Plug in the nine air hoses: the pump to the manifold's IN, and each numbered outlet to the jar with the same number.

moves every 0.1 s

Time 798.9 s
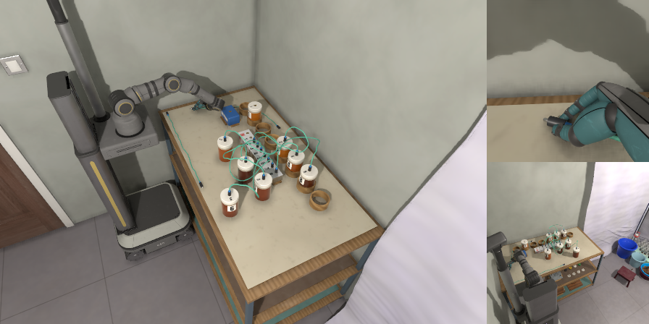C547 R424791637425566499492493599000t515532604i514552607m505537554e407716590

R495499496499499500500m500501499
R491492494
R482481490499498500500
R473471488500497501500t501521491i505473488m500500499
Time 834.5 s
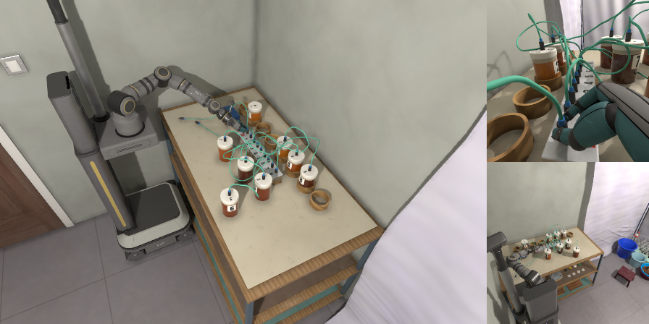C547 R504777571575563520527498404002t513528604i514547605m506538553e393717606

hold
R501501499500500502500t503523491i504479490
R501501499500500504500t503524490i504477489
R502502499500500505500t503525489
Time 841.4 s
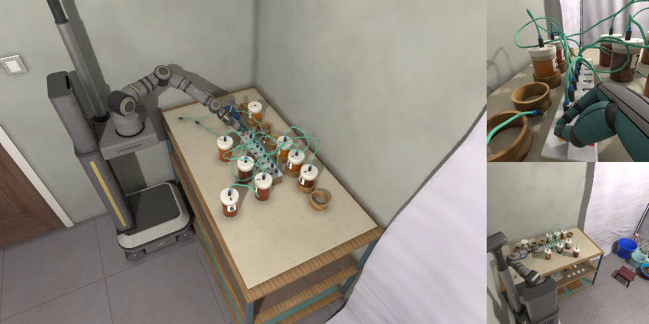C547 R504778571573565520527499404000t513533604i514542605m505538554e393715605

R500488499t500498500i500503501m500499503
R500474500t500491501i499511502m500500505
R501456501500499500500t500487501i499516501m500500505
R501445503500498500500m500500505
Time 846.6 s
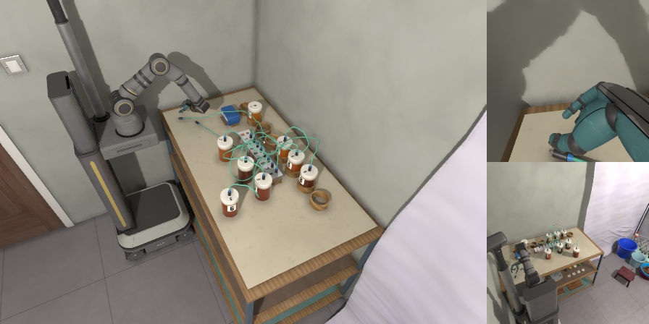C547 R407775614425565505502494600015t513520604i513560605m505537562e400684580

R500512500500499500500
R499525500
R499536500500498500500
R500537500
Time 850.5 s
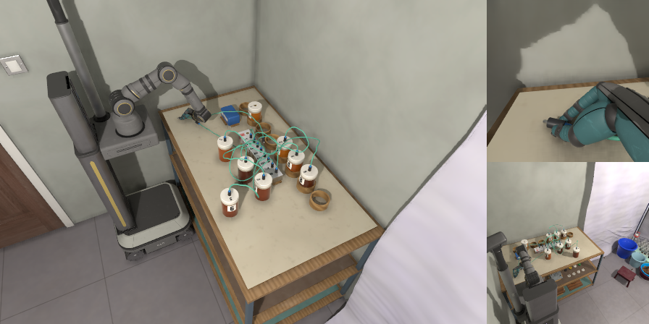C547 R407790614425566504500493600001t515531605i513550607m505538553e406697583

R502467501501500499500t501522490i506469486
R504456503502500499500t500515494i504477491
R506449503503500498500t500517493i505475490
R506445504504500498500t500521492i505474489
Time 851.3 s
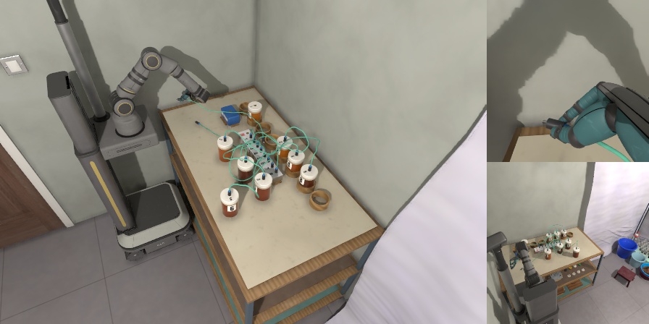C547 R410756617428569511501486599002t515529605i513548607m505538552e393675577

R503445506506501498500
R502446507506501497500
R502445507506501497500t501525490i505473488
R502445507507501497500t501522492i505476490
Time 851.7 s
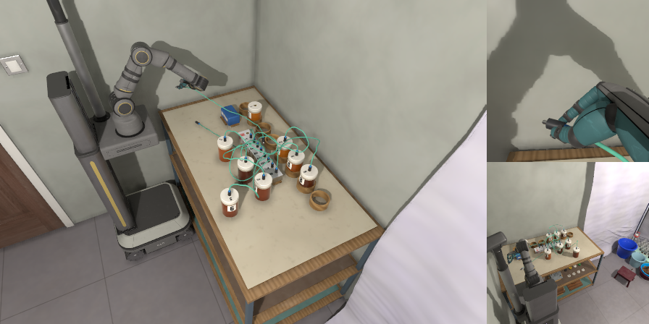C547 R411737620431571517501479598002t515528605i513548607m505538552e385667572

R502445507507502497500t501520492i504478491
R501446507507502496500t500518493i503481493
R501446508507502496500t500516494i503484494
R501445508507502497500
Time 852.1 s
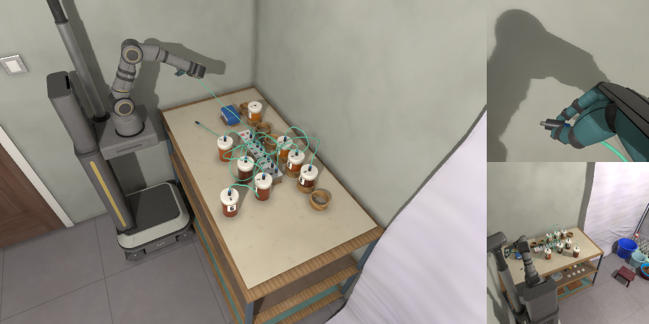C547 R412718623435572524502471596003t514528605i517548607m505538552e377662568

R502445507507502497500i499483494
R502445507506502497500t503516495
R501446507507502497500
R501446508507502497500t504516495
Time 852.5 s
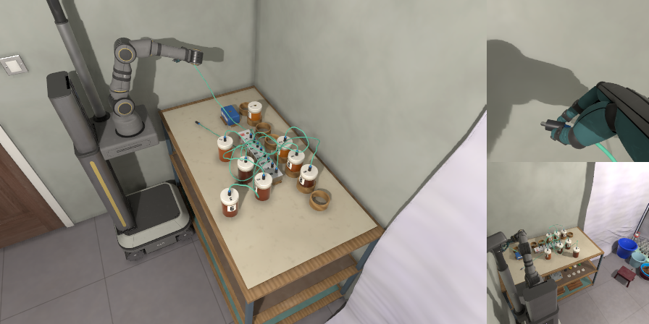C547 R412699626439573531503463593003t514527605i515547607m505538552e371659564

R501447507507502497500
R501451506506502497500
R501458506505502497500t504519493
R501462505505502497500t503518494i500485495
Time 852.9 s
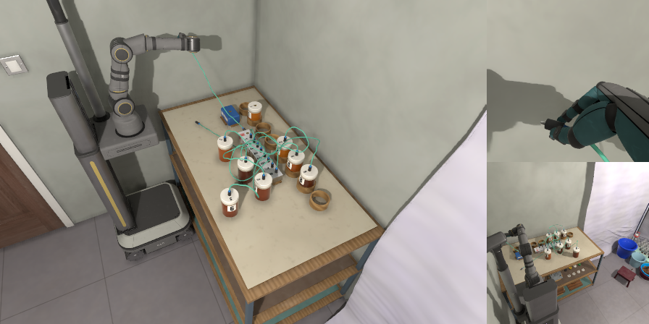C547 R413683628443573537504457590003t516527605i515547607m505538552e368658562

R501464505505502498500
R501463505505501498500
R501464505504501498500
R502464505504502498500
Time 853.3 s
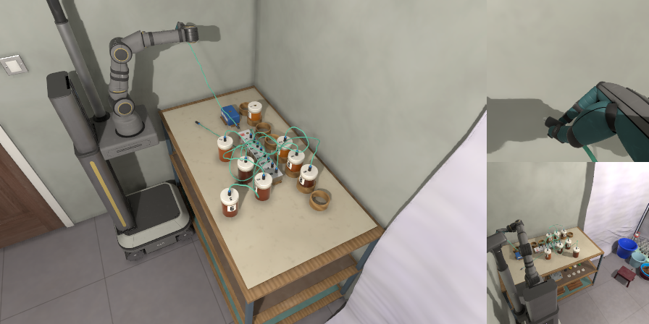C547 R413670630445572542504452588003t518527605i513547606m505538552e367658562

R502464505504502498500
R501465504505502498500
R501466504505502498500t498518494i502486495
R501468504505502498500
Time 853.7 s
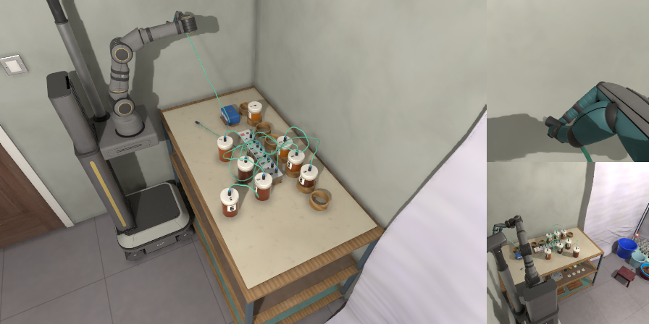C547 R413658632448572547505448585003t518527605i513547606m505538552e368658562

R501469504504502498500
R501473504503501498500
R501478503503501499500
R501483502502501499500
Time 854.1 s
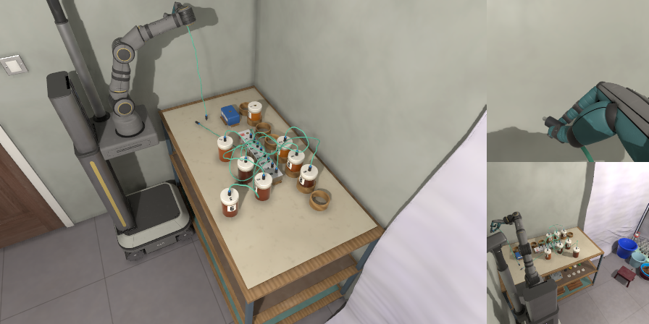C547 R413649634450571550505445583003t518527605i513547606m505538552e369659563

R501486501502501499500
R501489501
R501492501t496518494
R501496500501500500500
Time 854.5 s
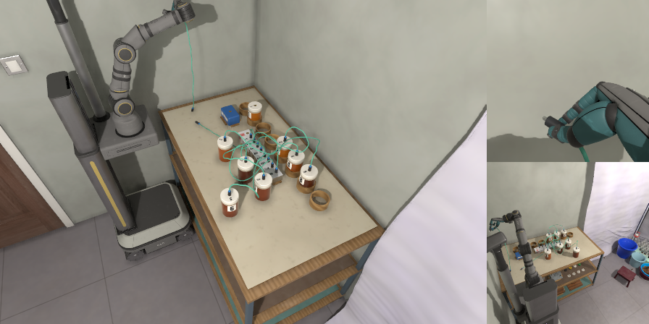C547 R413645634451571551505444583003t518527605i513547606m505538552e370659564

hold
hold
hold
hold
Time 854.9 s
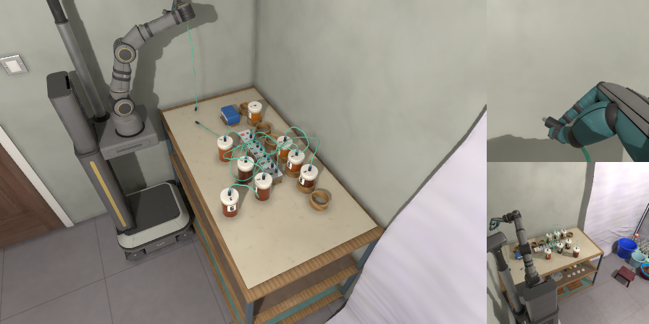C547 R413645634451570552505443582003t517527605i513547606m505538552e370659564

hold
hold
hold
hold
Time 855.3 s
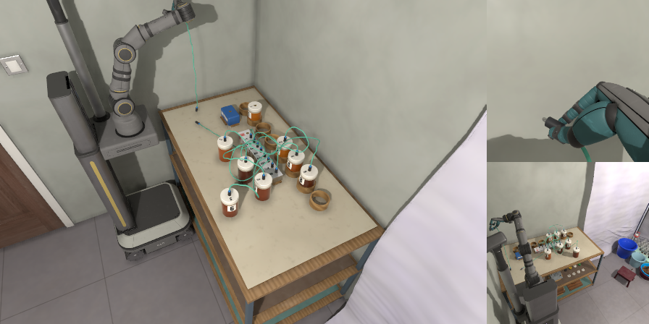C547 R413645634451570552505443582003t517527605i513547606m505538552e370659564

hold
hold
hold
hold
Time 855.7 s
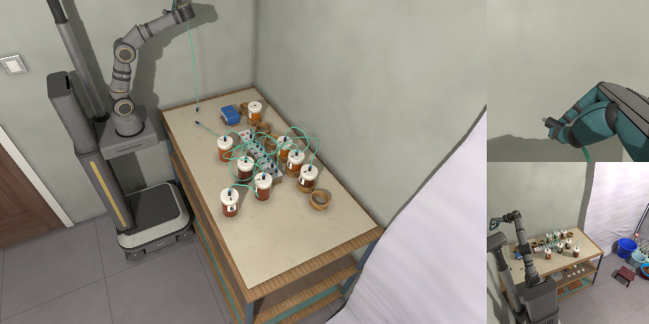C547 R413645634451570552505443582003t517527605i513547606m505538552e370659564

Rt497519493
hold
hold
hold
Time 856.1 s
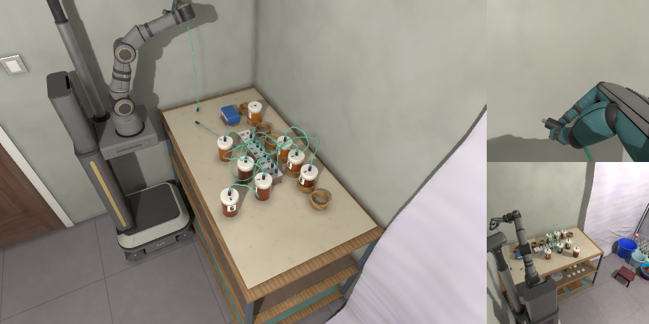C547 R413645634451570552505443582003t515526605i513547606m505538552e370659564

hold
hold
hold
hold
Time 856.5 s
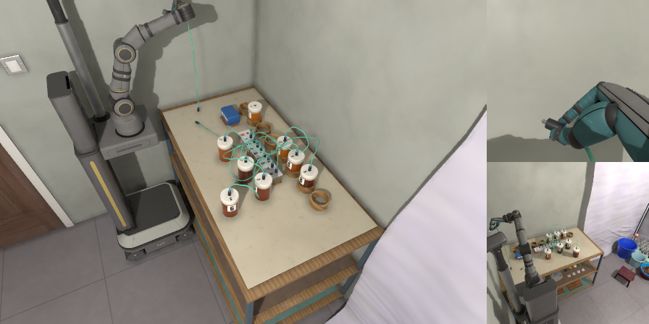C547 R413645634451570552505443582004t515526605i513547606m505538552e370659564

hold
hold
hold
hold
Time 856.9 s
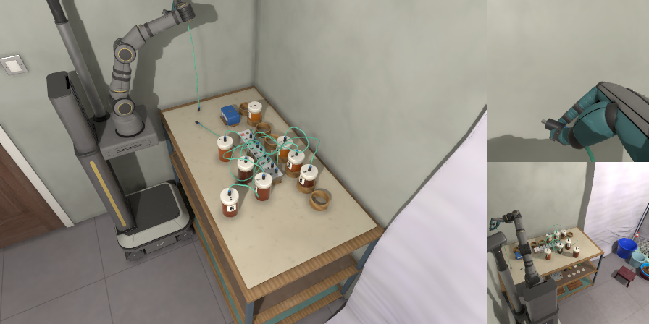C547 R413645634451570552505443582004t514526605i513547606m505538552e370659564

hold
Rt501520493i502487496
hold
hold
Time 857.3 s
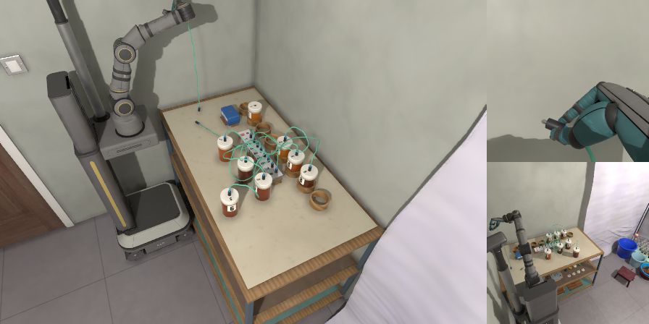C547 R413645634451570552505443582003t514527605i513547606m505538552e370659564

hold
hold
hold
hold
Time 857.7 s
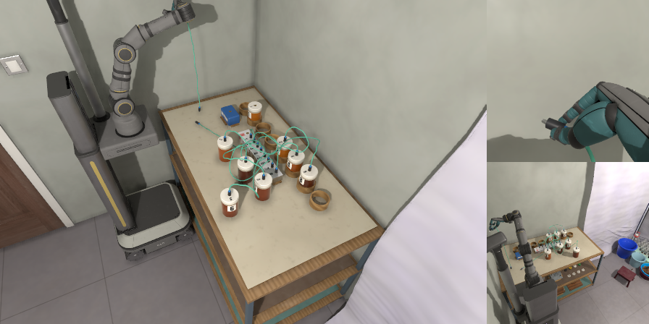C547 R413645634451570552505443582003t514527605i513548607m505538552e370659564

hold
hold
hold
hold
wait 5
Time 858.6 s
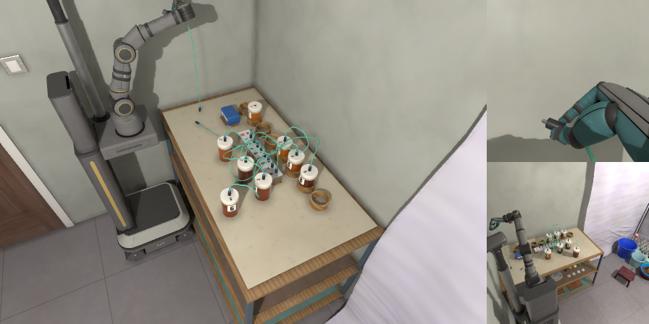C547 R413645634451570552505443582003t514527605i513548607m505538552e370659564

hold
hold
hold
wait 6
Rt502519493
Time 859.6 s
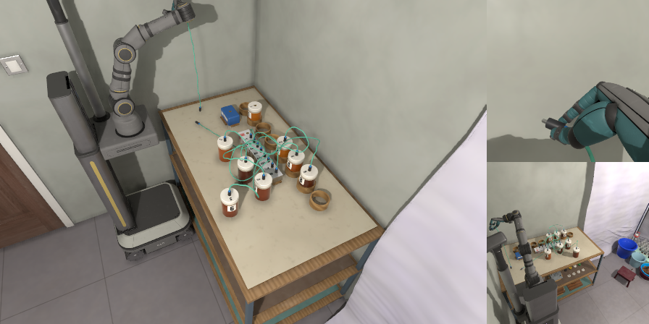C547 R413645634451570552505443582003t515527605i513548607m505538552e370659564

hold
hold
hold
hold
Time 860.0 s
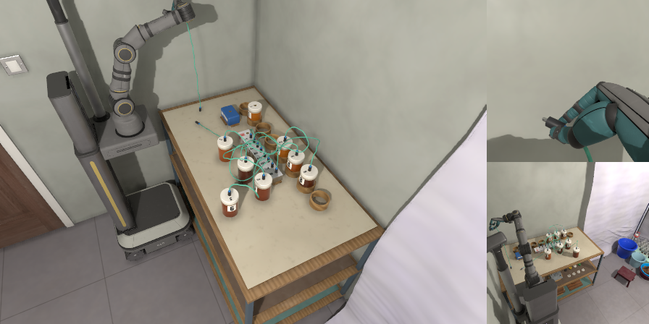C547 R413645634451570552505443582003t516528605i513548607m505538552e370659564

hold
hold
R506501495500501499500
R512504490500502497500t499517494
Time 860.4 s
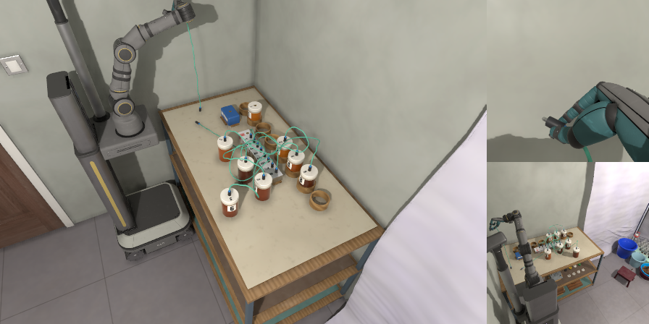C547 R414645634452571552505443582003t516528605i513548607m505538552e370659564

R522508481499504494500i502487496
R530511474499505491500t499516495
R538514466499506488500
R544517461499507486500
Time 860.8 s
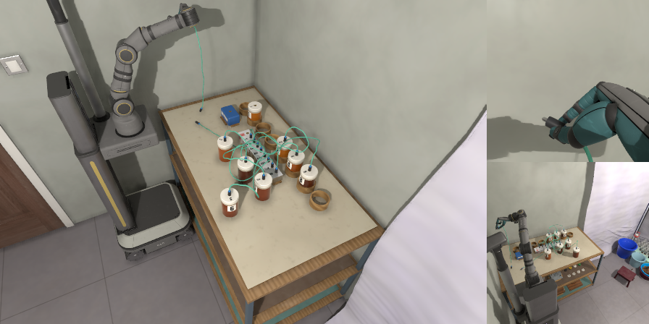C547 R425650625464576554504443582003t516527605i513548607m505538552e373660563

R546518458498508486500
R547519458498508485500
R547520458498508485500
R547522460498509485500
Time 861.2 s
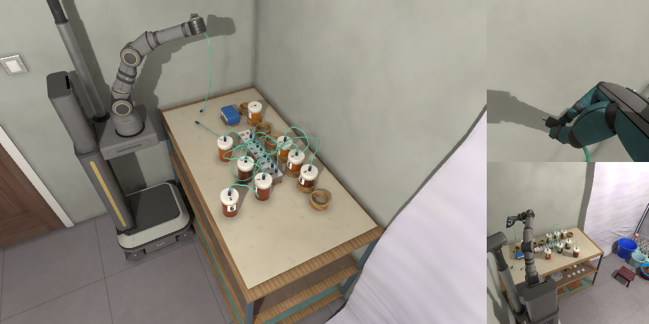C547 R442657610483582555501444583003t516527605i513548607m505538552e379662561

R545529465496511485500t499515495
R541536472494512485500
R535543480491514485500t498517495
R530547486489515486500t499519493i503485495
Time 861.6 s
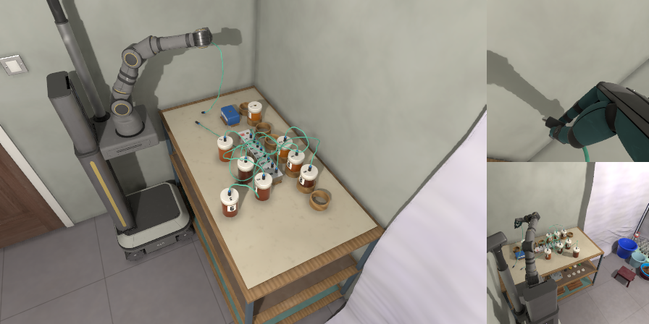C547 R457670601506586550505450586003t516527605i513548607m505538552e381663560

R527549490487515487500t499521492i503482494
R527550492487515487500t500522491i503480493
R528550492487514487500t500524490i503479491
R528551493486514487500t501525489i504477490
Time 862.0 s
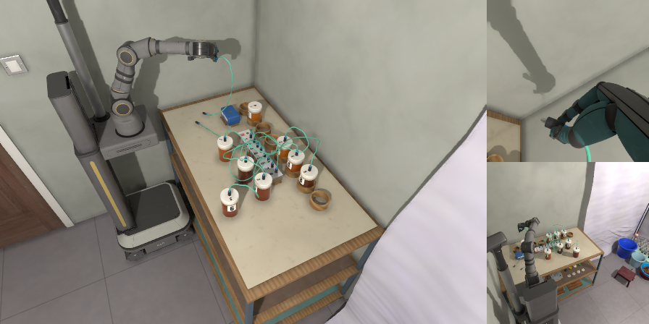C547 R467687597527590534513461591002t515528605i515548607m505538552e376661560

R527552493486514487500t501525490
R528553493485514487500i504475490
R528553493485513487500
R529553493484513487500
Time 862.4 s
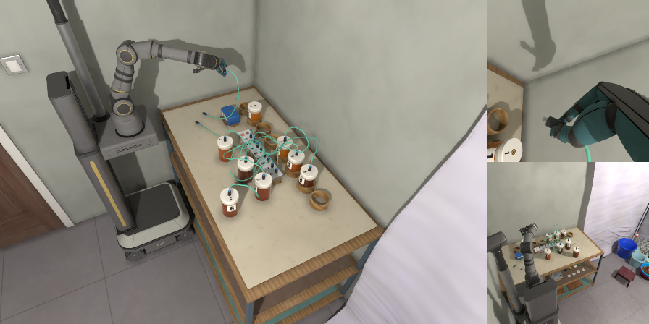C547 R477706594544589513523475594002t516529605i513548607m505538552e375660562

R529554493484512487500
R530555493484512487500
R530556493484511488500
R531557493483511488500
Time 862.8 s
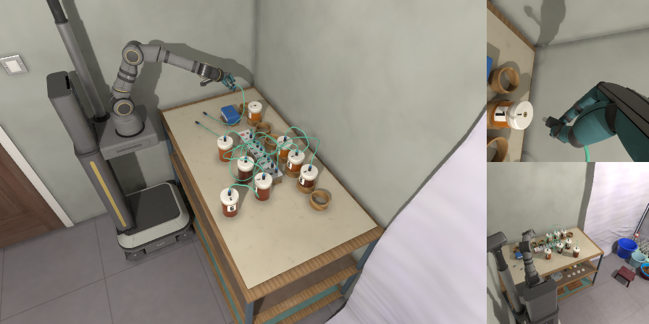C547 R488725591557581490533489594002t516529605i513548607m505538552e380663566

R530558491483509489500
R528559488484508490500
R524560482486506493500e531524509
R521560477488504495500
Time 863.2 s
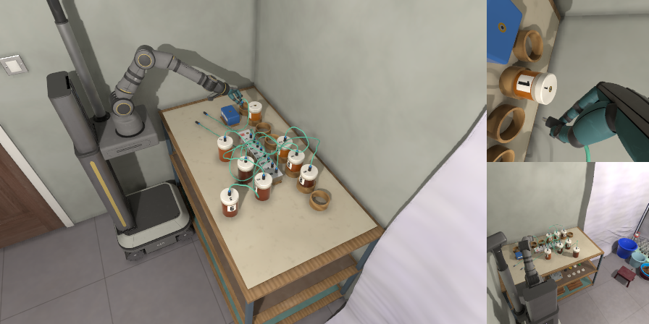C547 R497745585564571470541502591002t516528605i513548607m505538552e389669569

R518558474490501497500
R516555473491500498500
R513548475492500499500
R511540479493500499500
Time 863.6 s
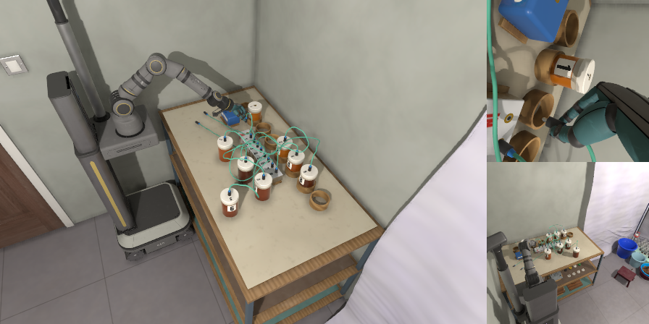C547 R503764576565566462541512590002t516528605i513548607m505538552e399680573

R508529484495500499500
R506520490t499518493i503482494
R503511494t498513496i502487496
hold
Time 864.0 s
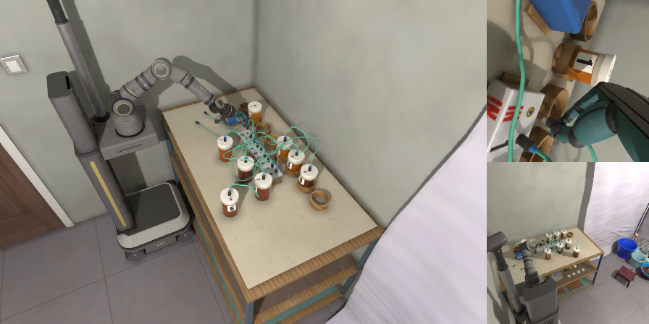C547 R504771572565564460541514590003t516528605i513548607m505538552e404686575

Rt498514495
Rt499515495
R500500500499500500500
hold
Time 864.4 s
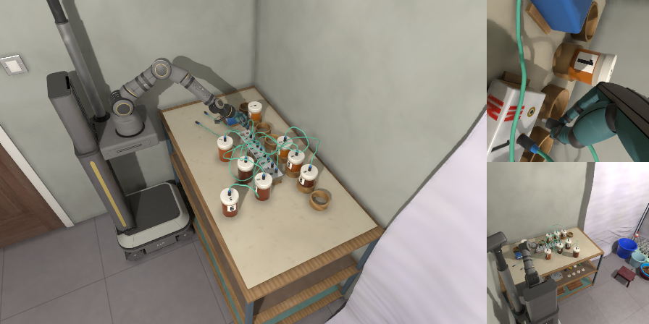C547 R504771572565564460541515590003t515527605i513548607m505538552e404686575

hold
hold
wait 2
R500499500501500500500
R500501499503500500500
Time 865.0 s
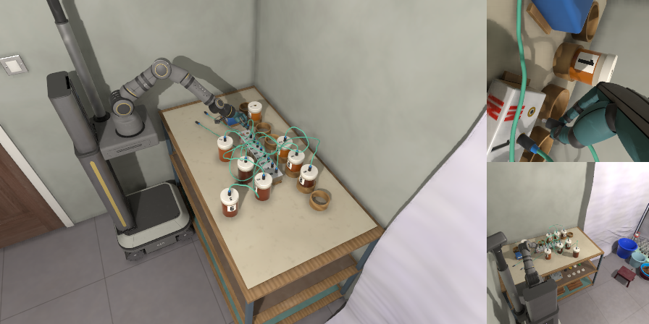C547 R504771572565564459541515590003t515527605i513548607m505538552e404686575

R500503499505500501500
R500506499506500501500
R500507499507500501500
R500508500505500501500
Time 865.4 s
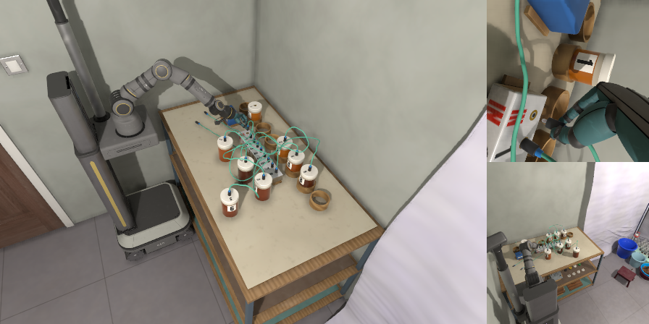C547 R504772573565567464541509591003t515527605i513548607m505538552e405687573

R500509499
R500508499
R500507500501500500500
R500505500
